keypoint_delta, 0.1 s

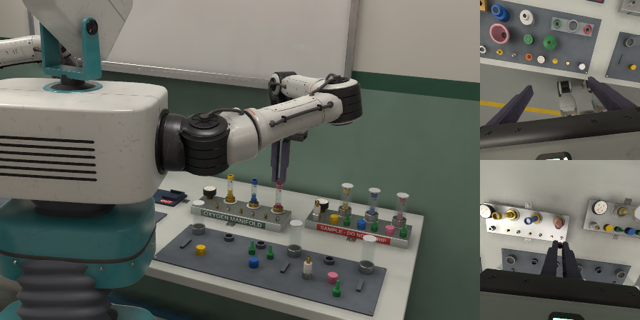R 121 526 1326, -1 100 -1, 92 0 -38, 11. L -405 427 1228, 0 100 0, 100 0 -9, 128. Base. Camera 1435, 1 34 94, 100 -3 0

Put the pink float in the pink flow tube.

R504498530506500500498500503 L500500500500500500500500500 B500500500
